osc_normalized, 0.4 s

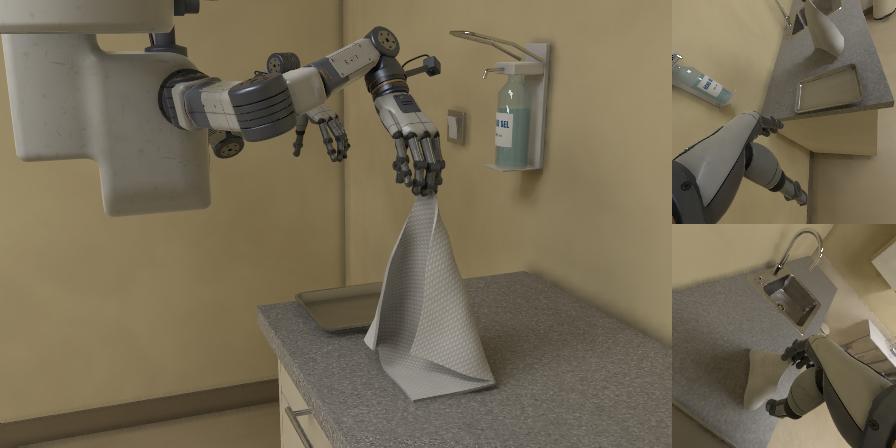R 370 -415 299, -1 5 -100, 18 -98 -5, 65, tips 15 7 124, 21 86 125, 4 87 125, -12 88 122, -27 89 109. L 370 119 261, 1 0 -100, -52 85 -1, 96, tips 15 12 123, 21 -106 124, 4 -106 125, -13 -107 122, -28 -104 102. Camera -112 -1451 532, 31 92 -26, 95 -32 -1

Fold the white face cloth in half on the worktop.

[0.000, 0.123, -0.004, 0.011, -0.068, 0.001, -0.36, 0.000, 0.000, 0.000, 0.000, 0.000, 0.000, 0.005, 0.003, -0.006, 0.000, 0.000, 0.000, 0.000, 0.000, 0.000, 0.000, 0.000, 0.000, 0.000, 0.000, 0.000, -1.00, 0.000, 0.000, 0.000, 0.000, 0.000, 0.000, 0.000, 0.000, 0.000, 0.000, 0.000, 0.000, 0.000, 0.000, 0.000]
